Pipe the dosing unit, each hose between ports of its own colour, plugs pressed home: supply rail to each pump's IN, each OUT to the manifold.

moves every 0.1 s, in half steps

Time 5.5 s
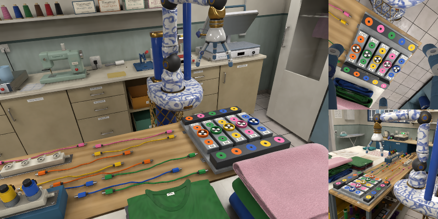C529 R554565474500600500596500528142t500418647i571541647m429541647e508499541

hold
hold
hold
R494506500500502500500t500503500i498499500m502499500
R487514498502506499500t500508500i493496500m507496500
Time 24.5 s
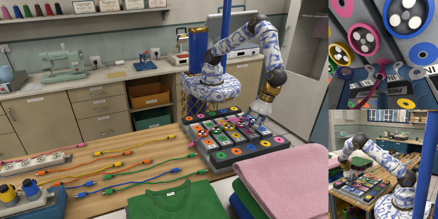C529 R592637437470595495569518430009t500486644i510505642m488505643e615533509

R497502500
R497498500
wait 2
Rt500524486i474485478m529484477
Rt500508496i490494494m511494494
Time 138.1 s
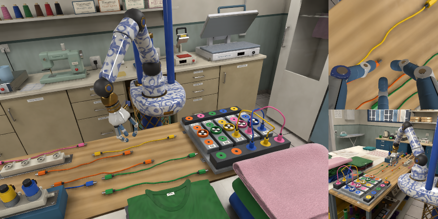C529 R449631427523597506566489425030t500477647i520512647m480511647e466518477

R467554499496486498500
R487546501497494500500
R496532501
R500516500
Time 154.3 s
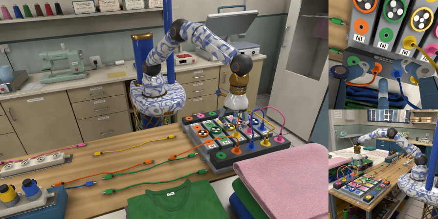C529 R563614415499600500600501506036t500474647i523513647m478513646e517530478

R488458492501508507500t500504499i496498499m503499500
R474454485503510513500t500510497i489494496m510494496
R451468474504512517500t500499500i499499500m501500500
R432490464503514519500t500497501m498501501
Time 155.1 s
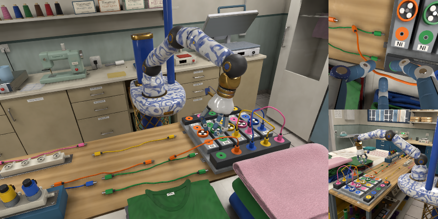C529 R537610402478597506597523489031t500476647i520511646m480512646e514536471

R414524456499510517500
R422526459499512517500
R433530465500512516500
R445532471500510516500
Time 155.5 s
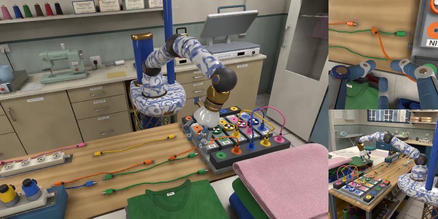C529 R521616394468594508593533482031t500476647i520512646m480512646e512543464

R462526480499506511500
R475516487499504508500
R488506495
hold
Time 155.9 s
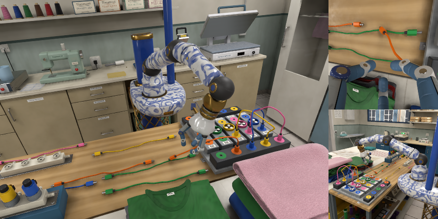C529 R516619391464593509590538479031t500476647i520512646m480512646e511548461

hold
hold
R500500500
R495506504
R489516512
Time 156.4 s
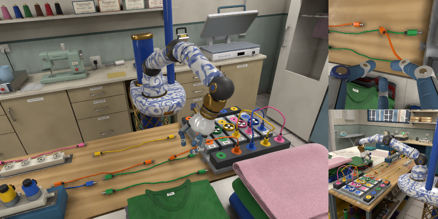C529 R516619392464593509590537479031t500476647i520512646m480512646e511547461

R477530525500500503500
R463550540500500506500
R454562551500500506500
R451568556501502504500
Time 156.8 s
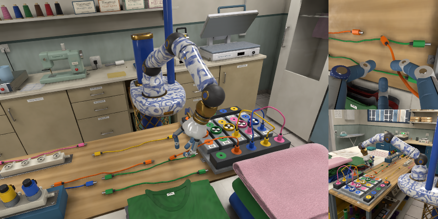C529 R509629399461592508589540479031t500476647i520512646m480512646e511541465

R455566552501502504500
R463562540501500504500e508498506
R474552525
R485542513501500502500
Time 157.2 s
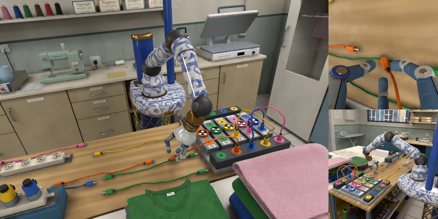C529 R502642407459591509588542479031t500476647i520511646m480512646e511539467

R491532505
R496522501
R497512500
hold
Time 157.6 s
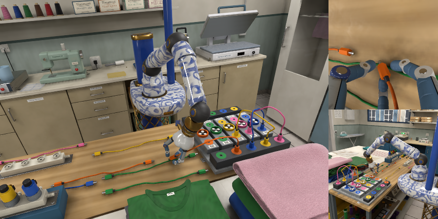C529 R500647408458590510588543479031t500476647i520511646m480512646e512541465

hold
hold
R500498500503500497500
R500498500509498492500
R499498498515498487500
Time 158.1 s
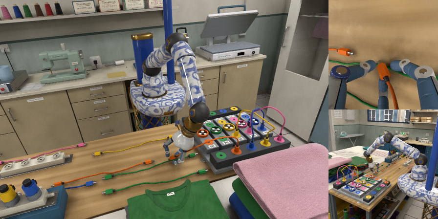C529 R500647408460591512589541481031t500476647i520512646m480512646e510542464

R499496498518496481500t500503500i498499500m502499500
R499496498517496483500t500504498i496497498m505497498
R502498499514498485500t500515494i482490491m518490491
R503500497t500502500i498499500m502499500
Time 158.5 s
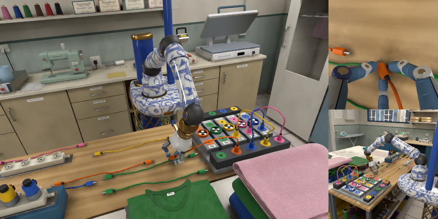C529 R501647408470593522594533487017t500483644i514508644m486508644e504543460

R504500499503500497500t500508497i490494495m510494495
Rt500511495i487493492m513492492
Rt500508496i490494494m511494494
Rt500511495i487493493m513493493
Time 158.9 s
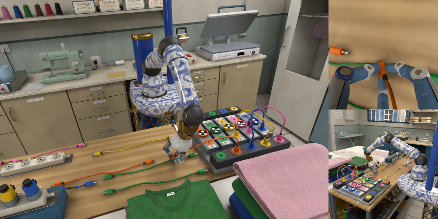C529 R501647408471593523594532488012t500485644i512506643m488506643e504544460

R500502500t500521488i475486482m525486482
Rt500529480i466481470m534481469
Rt500529479i467481469m534481468
Ri467481469
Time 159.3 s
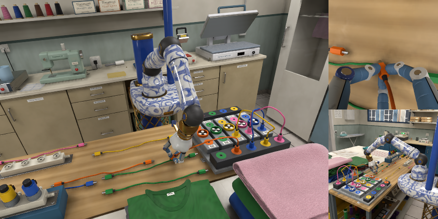C529 R501647408471593523594532488009t500487643i511506643m489506643e504544460

Rt500528480
hold
hold
R500498500
R500488500
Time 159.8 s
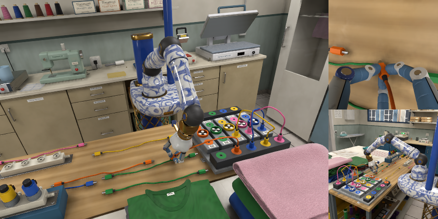C529 R501646408471593523594532488009t500487643i510506643m489506643e504544460

R500476500
R500460500
R500452500
R500458500
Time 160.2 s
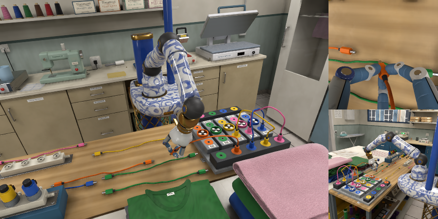C529 R501638408471593523594532488009t500487643i510506643m489506643e503540462

R500472500
R500486500
Rm535482468
hold
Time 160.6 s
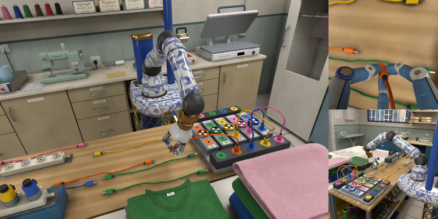C529 R501636408471593523594532488009t500487643i511506643m489506643e502538463

hold
R508490503495502494500
R521478509487502488500
R539462517479504479500
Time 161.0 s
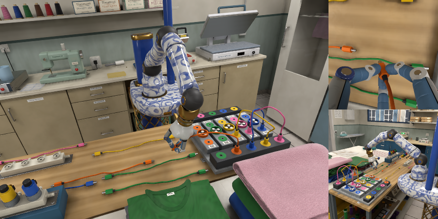C529 R503634408475595519595528486009t500487643i511506643m489506643e502535465

R557450520472506471500
R568448520474510473500
R575456519479514476500
R581468520484520479500
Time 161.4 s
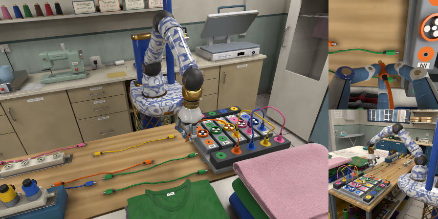C529 R519624413496600501597504474009t500487643i511506643m489506643e499521477

R579478521487524479500
R573490529486524478500
R566500536482524473500
R556510537481524472500
